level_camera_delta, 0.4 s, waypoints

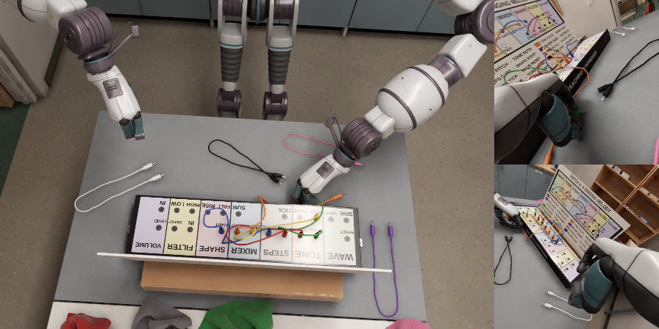R -256 921 542, 0 100 0, 39 0 -92, 12, tips 24 36 133, 26 81 135, 8 54 93. L 200 1188 469, -16 98 -11, 71 19 68, 0, tips 24 -43 133, 27 -70 135, 9 -55 79. Base. Camera 1194, 2 90 43, 100 -3 0

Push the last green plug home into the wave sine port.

R500500500500500500501t500500500i500500500m500500500 L498493502500500500501t501494498i501506497m500500499 B500500500
